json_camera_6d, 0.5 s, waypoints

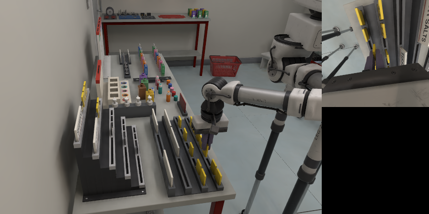R 159 138 868, -3 85 52, -99 6 -16, 5. Base. Camera 656, 3 -86 -52
{"arm": {"position": [0.159, 0.138, 0.868], "rotation": [0.168, 0.517, -0.839, -0.985, 0.062, -0.159], "gripper": 0.005}, "base": [0.000, 0.000, 0.000]}

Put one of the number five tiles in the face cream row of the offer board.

{"arm": {"position": [-0.009, 0.019, 0.875], "rotation": [0.168, 0.517, -0.840, -0.985, 0.063, -0.158], "gripper": 0.000}, "base": [0.000, 0.000, 0.000]}
